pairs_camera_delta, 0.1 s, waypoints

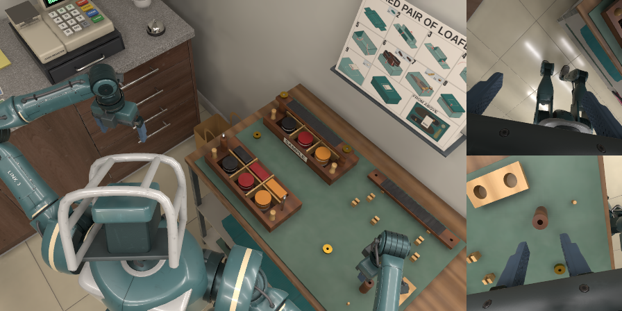R 380 327 1128, 1 55 84, -84 46 -29, 44. L -308 -65 1135, 1 55 83, 96 23 -16, 110. Base. Camera 1254, 0 -55 -83

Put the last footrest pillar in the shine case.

R: position x=+15 y=+16 z=-5 rotation rx=+0.1 ry=+0.3 rz=-0.1 | L: position x=+0 y=+0 z=+0 | base forward=+0 left=+0 turn_left=+0.0
